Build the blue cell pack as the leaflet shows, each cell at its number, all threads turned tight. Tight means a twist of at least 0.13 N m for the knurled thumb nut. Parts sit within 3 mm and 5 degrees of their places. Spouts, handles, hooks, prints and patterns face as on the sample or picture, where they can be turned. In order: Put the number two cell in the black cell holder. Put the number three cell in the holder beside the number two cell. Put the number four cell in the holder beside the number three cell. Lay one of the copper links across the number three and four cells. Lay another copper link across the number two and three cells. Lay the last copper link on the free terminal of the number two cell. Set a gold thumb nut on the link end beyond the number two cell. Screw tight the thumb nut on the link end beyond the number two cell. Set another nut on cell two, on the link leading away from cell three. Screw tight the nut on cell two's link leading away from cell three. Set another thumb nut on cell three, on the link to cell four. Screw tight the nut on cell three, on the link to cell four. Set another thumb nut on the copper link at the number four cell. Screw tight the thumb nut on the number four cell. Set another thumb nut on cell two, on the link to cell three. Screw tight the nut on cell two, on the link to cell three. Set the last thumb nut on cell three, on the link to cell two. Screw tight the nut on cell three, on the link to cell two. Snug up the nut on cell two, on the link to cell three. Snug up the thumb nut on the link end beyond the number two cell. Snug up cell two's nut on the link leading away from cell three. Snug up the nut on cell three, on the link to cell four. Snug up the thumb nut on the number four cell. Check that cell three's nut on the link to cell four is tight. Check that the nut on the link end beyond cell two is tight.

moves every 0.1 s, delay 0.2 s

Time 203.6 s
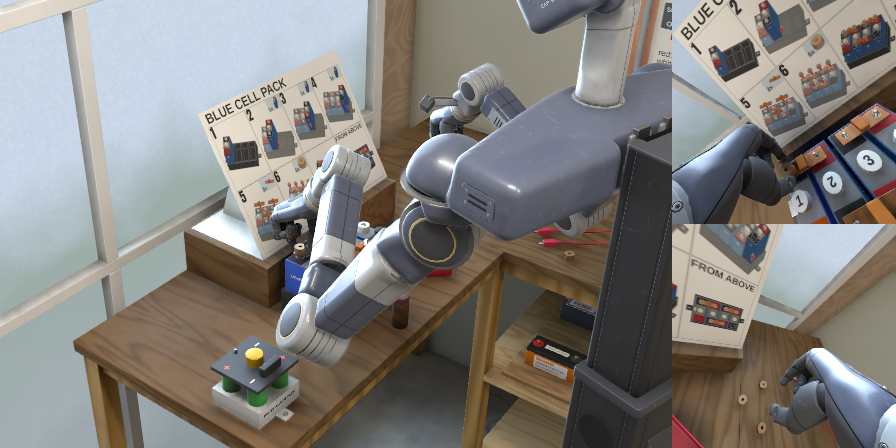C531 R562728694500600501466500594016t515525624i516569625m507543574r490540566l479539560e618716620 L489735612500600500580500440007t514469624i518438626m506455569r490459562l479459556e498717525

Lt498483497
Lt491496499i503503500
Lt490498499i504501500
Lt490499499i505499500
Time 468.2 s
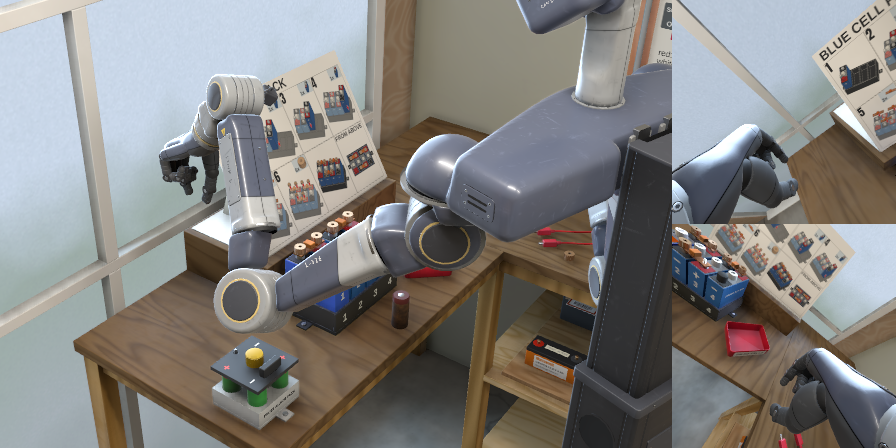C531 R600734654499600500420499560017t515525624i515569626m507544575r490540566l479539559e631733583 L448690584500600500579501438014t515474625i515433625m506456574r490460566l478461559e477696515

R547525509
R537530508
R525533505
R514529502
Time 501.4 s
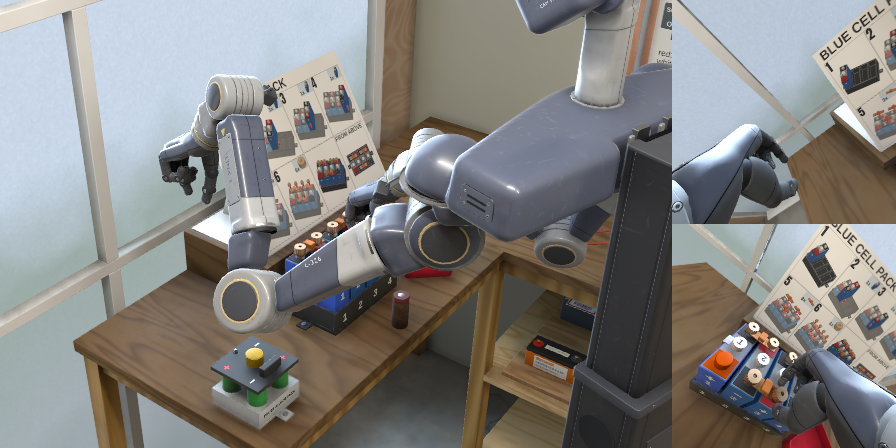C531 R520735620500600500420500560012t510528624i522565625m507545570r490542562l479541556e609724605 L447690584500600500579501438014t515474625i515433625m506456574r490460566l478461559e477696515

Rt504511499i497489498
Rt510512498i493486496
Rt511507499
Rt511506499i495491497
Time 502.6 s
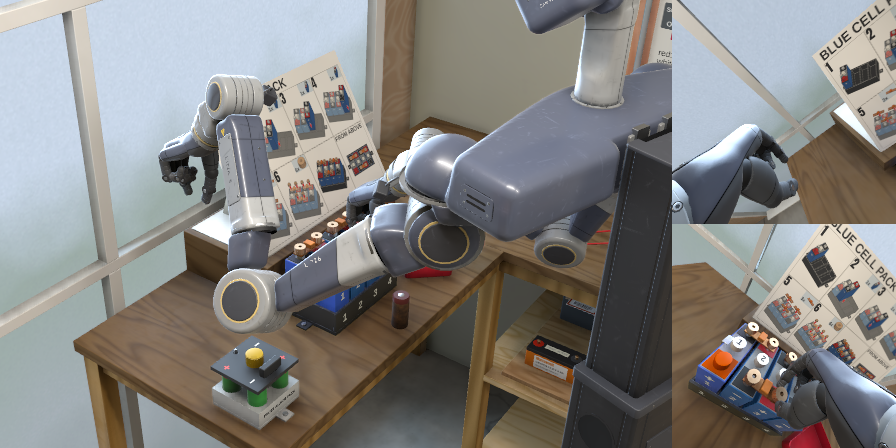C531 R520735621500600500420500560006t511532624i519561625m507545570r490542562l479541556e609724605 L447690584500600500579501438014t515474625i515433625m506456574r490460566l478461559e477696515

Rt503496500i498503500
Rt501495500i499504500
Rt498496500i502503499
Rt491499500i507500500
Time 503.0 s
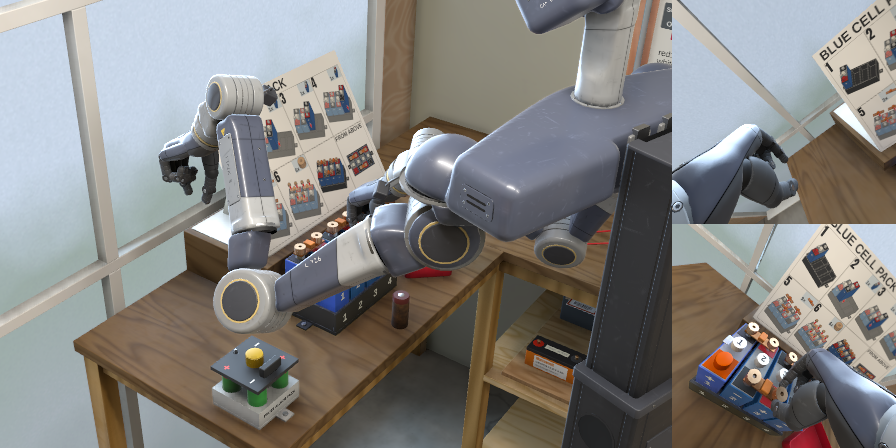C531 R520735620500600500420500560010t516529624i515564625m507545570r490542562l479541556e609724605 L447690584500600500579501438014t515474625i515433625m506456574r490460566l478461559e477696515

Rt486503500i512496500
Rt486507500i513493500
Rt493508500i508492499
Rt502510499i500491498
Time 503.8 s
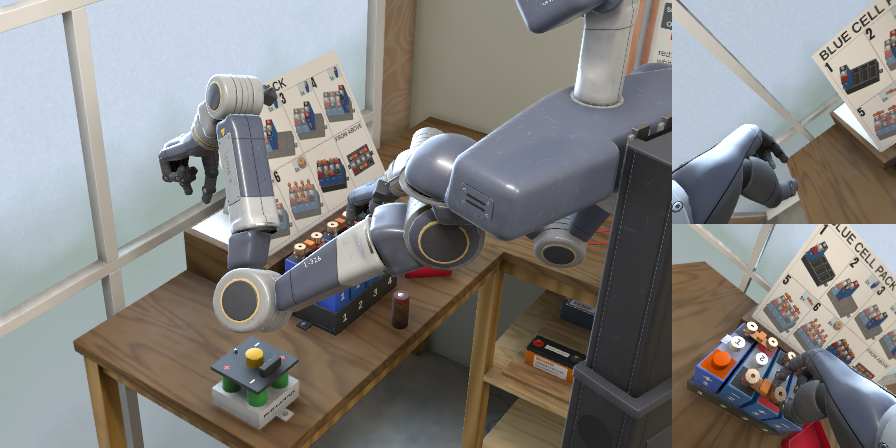C531 R520735621500600500420500560000t504537624i528556625m507545570r490542562l479541556e609724605 L447690584500600500579500438014t515474625i515433625m506456574r490460566l478461559e477696515

Rt511506498i495491495
Rt511507498i494491496
Rt512508497i494491495
Rt512509497i494491496
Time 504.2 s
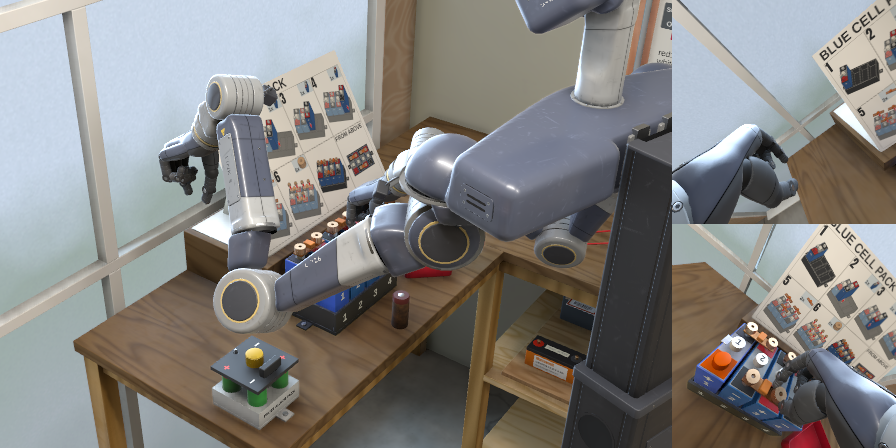C531 R520735621500600500420500560001t505535624i526557625m507545570r490542562l479541556e609724605 L447690584500600500579501438014t515474625i515433625m506456574r490460566l478461559e477696515

Rt512510496i495490495
Rt511512496
hold
Rt503498500i498501500
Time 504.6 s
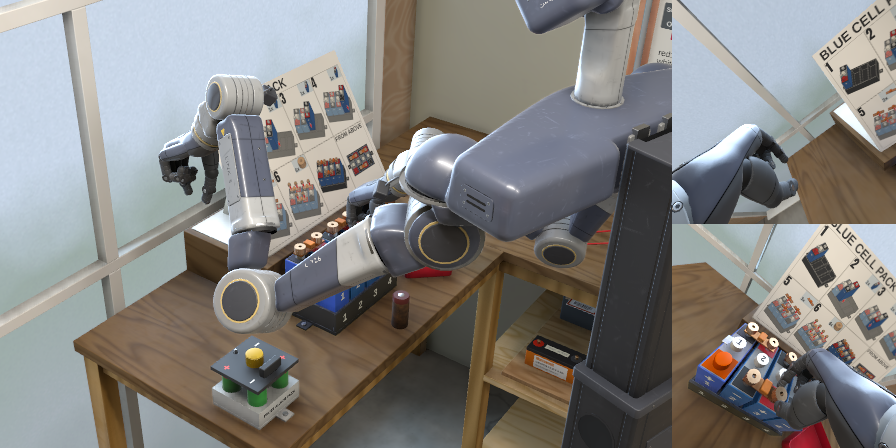C531 R520735621500600500420500560006t511532624i519561625m507545570r490542562l479541556e609724605 L447690584500600500579501438014t515474625i515433625m506456574r490460566l478461559e477696515

Rt502495500i498504500
Rt500495500i500504500
Rt494497500i505502500
Rt488501500i511498500
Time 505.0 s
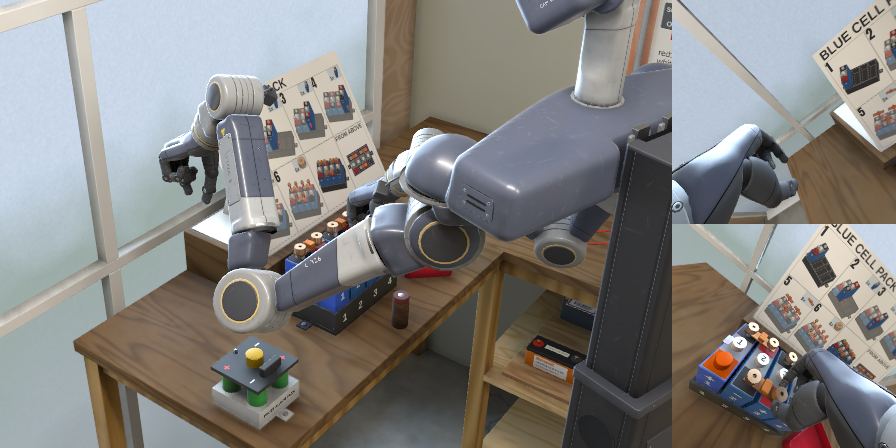C531 R520735620500600500420500560011t516529624i515564625m507545570r490542562l479541556e609724605 L447690584500600500579501438014t515474625i515433625m506456574r490460566l478461559e477696515

Rt485506500i513494500
Rt490508500i510492500
Rt498509500i503492499
Rt506511499i496488497
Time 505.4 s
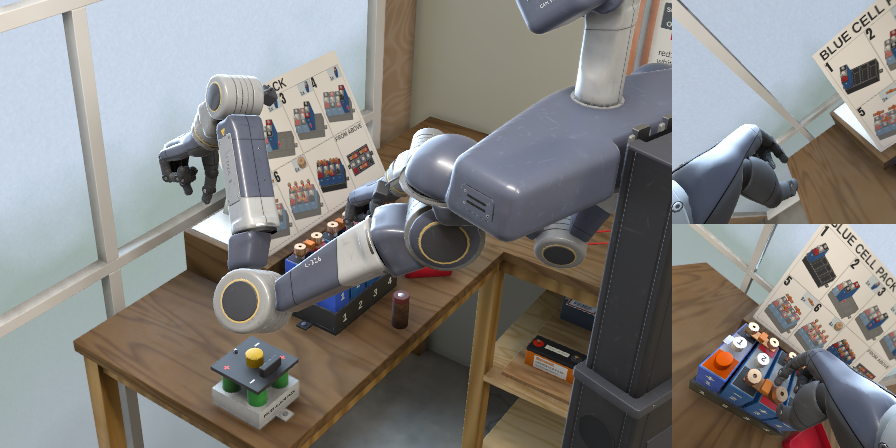C531 R520735620500600500420500560009t503530624i528562625m507545570r490542562l479541556e609724605 L447690584500600500579501438014t515474625i515433625m506456574r490460566l478461559e477696515

Rt510512498i492485495
Rt511507499i493489496
hold
Ri495492496
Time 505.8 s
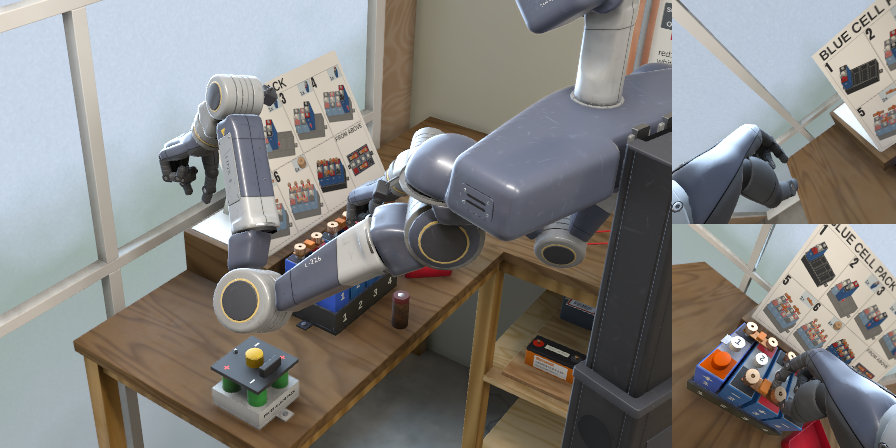C531 R520735621500600500420500560000t504537624i528556624m507545570r490542562l479541556e609724605 L447690584500600500579501438014t515474625i515433625m506456574r490460566l478461559e477696515

Rt511507498i495491496
Rt512508497i495491496
Rt512509497i494490496
Rt512510496
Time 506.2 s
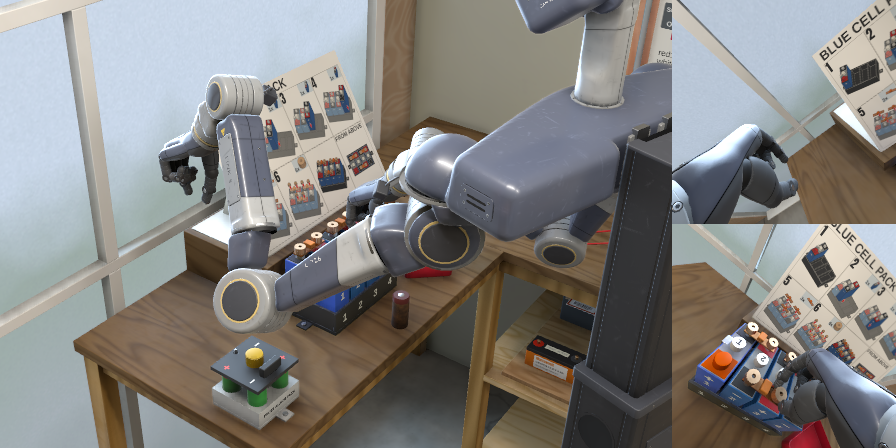C531 R520735621500600500420500560002t506535624i524558625m507545570r490542562l479541556e609724605 L447690584500600500579501438014t515474625i515433625m506456574r490460566l478461559e477696515

Rt511511496i496489495
Rt510512496
Rt505499500i498501500
Rt503496500i499503500
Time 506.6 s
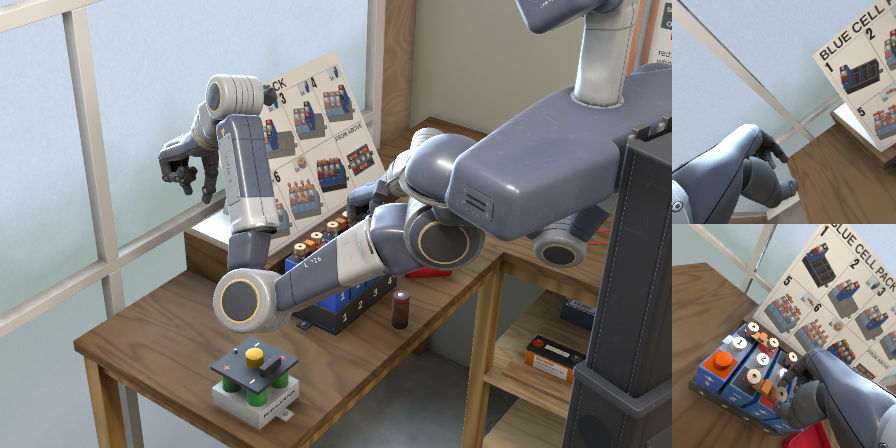C531 R520735620500600500420500560007t513532624i517561625m507545570r490542562l479541556e609724605 L447690584500600500579501438014t515474625i515433625m506456574r490460566l478461559e477696515

Rt501495500i499504500
Rt496496499i502502499
Rt490499500i508500500
Rt486504500i513496500
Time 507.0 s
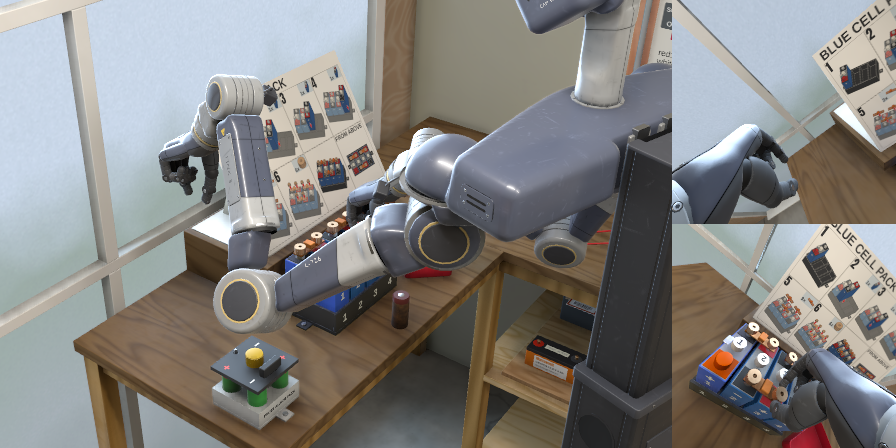C531 R520735620500600500420500560012t517528624i515565625m507545570r490542562l479541556e609724605 L447690584500600500579501438014t515474625i515433625m506456574r490460566l478461559e477696515

Rt487507500i513493500
Rt494509500i506492499
Rt502511499i498490498
Rt509512499i493486496
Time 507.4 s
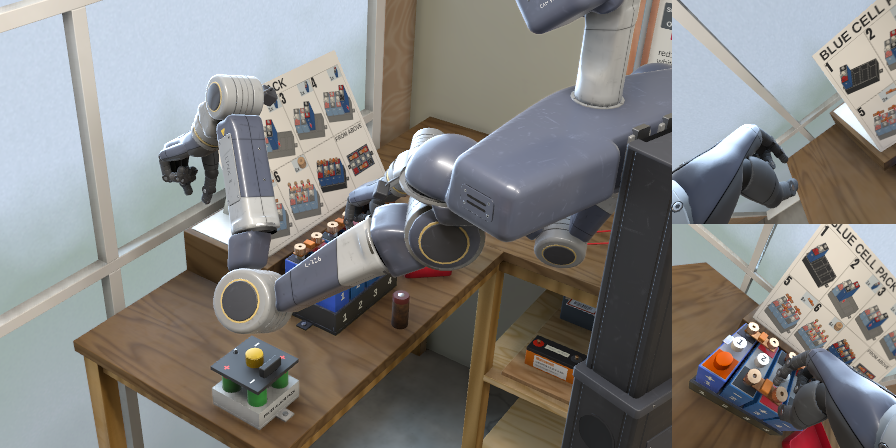C531 R520735621500600500420500560007t502531624i530561625m507545570r490542562l479541556e609724605 L447690584500600500579501438014t515474625i515433625m506456574r490460566l478461559e477696515

Rt512508499
Ri495491497
R501500498
Rt510507498i494491496
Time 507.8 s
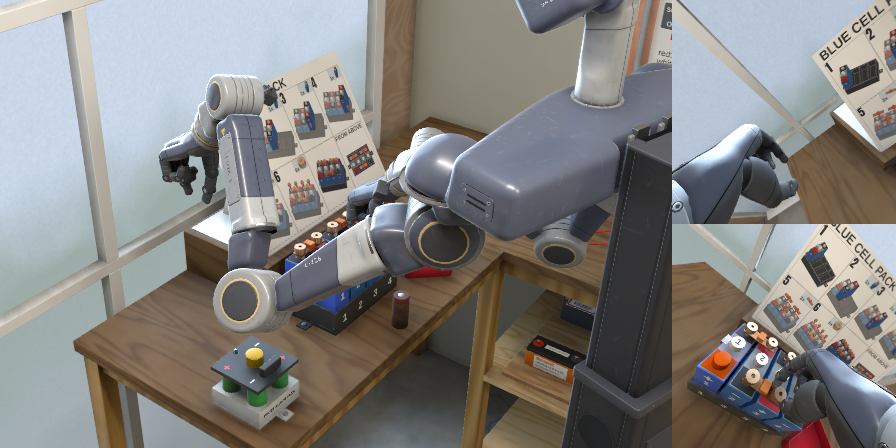C531 R520735621500600500420500560000t504537624i527556625m507545570r490542562l479541556e609724605 L448690584500600500579501438014t515474625i515433625m506456574r490460566l478461559e477696515

Rt511507497i494491495
Rt512508497i494491495
Rt513509496i495490495
Ri496489496
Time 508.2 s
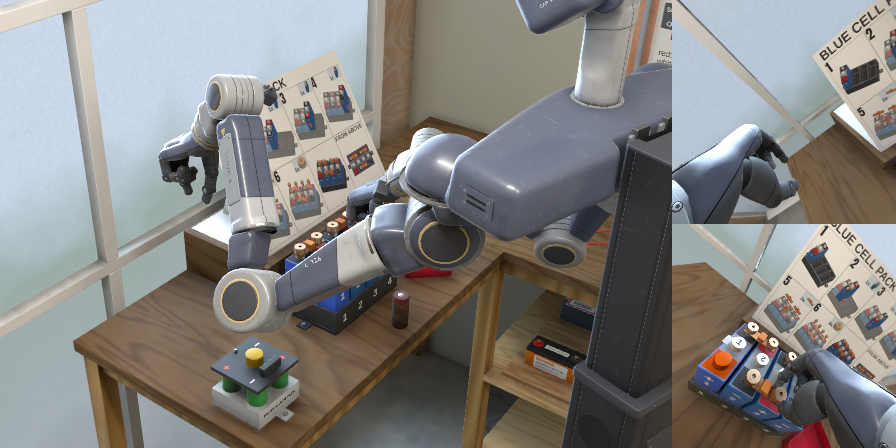C531 R520735621500600500420500560003t506534624i523559625m507545570r490542562l479541556e609724605 L447690584500600500579501438014t515474625i515433625m506456574r490460566l478461559e477696515

Rt510512496
Rt504499500i497500500
Rt503497500i498502500
Rt502495500i499504500
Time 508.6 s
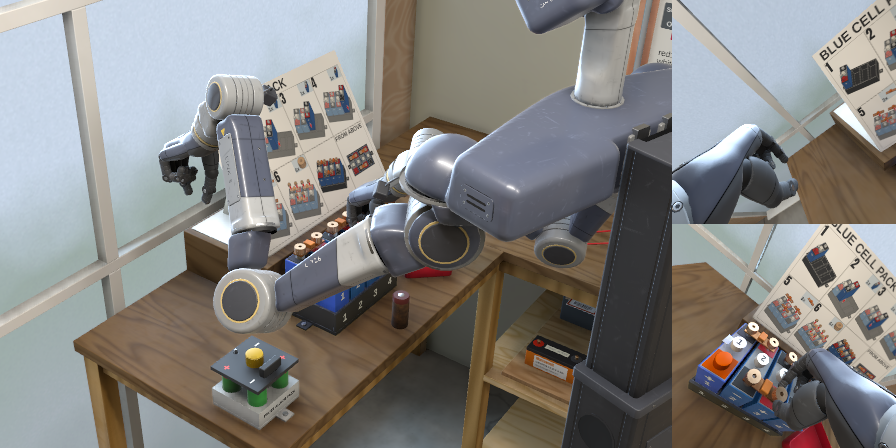C531 R520735621500600500420500560007t514531624i517561625m507545570r490542562l479541556e609724605 L447690584500600500579501438014t515474625i515433625m506456574r490460566l478461559e477696515

Rt499496500i501503499
Rt493498500i506501499
Rt487503500i511497500
Rt486507500i513494500
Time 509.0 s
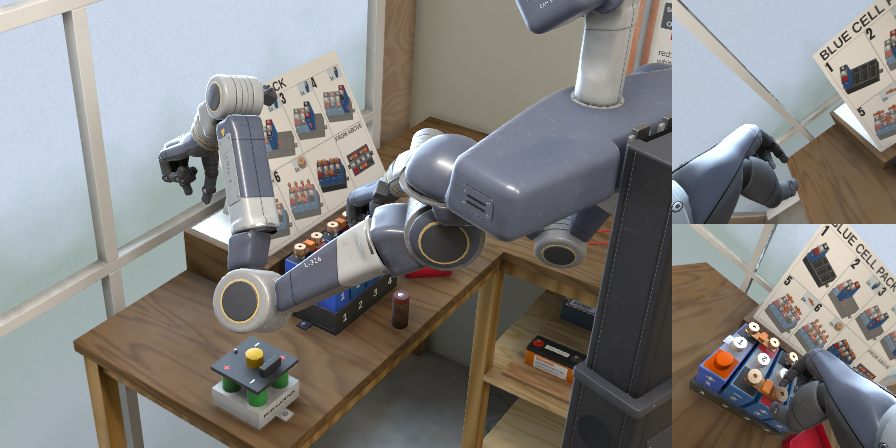C531 R520735620500600500420500560013t516527624i516565624m507545570r490542562l479541556e609724605 L447690584500600500579501438014t515474625i515433625m506456574r490460566l478461559e477696515

Rt491508500i509493500
Rt500509500i502491499
Rt507511499i495488497
Rt510512498i492485495
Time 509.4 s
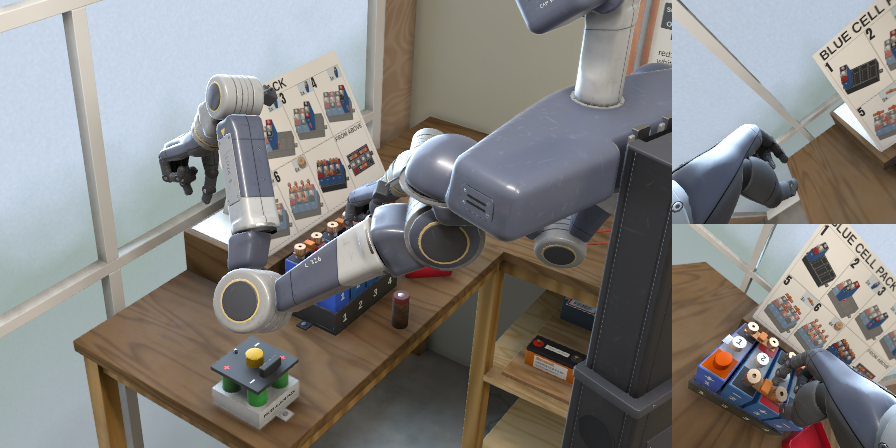C531 R520735621500600500420500560005t501533624i530560625m507545570r490542562l479541556e609724605 L447690584500600500579501438014t515474625i515433625m506456574r490460566l478461559e477696515

Rt510507499i494490497
Rt510506499
Rt511506498i495492496
Rt511507498i494491496
